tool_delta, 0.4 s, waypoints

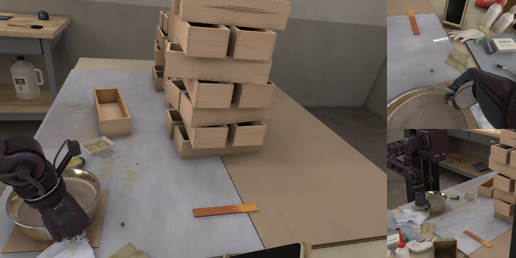R -190 463 380, -15 84 53, 70 46 -54, 1, tips 12 30 105, 18 42 105, 3 45 106, -11 43 103, -23 39 92. Camera 512, 5 50 87, 99 -10 0

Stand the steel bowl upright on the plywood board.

R499500500501500500531t500487500i500519501m501515500r500514500l500521500
